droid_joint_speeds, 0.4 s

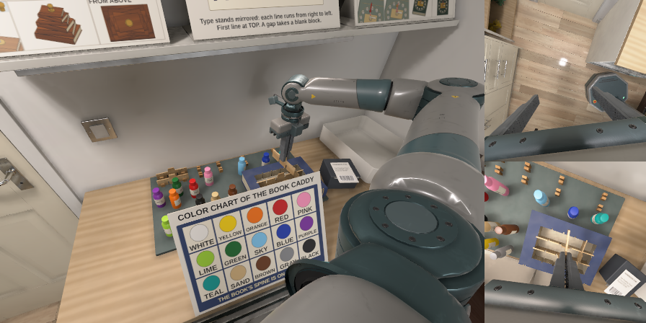R joints 77 90 -85 107 -92 82 32, 432 -600 171, 0 0 -100, -25 -97 0, 3. L joints -3 108 5 112 107 -85 23, 435 545 333, 0 0 -100, 0 -100 0, 128. Torso joints 824. Base. Head -45 42. Camera 112 -60 696, 52 -53 -67, -71 -71 0

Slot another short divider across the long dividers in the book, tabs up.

[-0.20, 0.03, -0.13, -0.02, -0.08, -0.32, 0.27, 1.00, -0.01, 0.00, 0.00, 0.00, 0.00, 0.00, 0.00, 0.00, 0.000, 0.000, 0.000, 0.000, 0.00, 0.00]
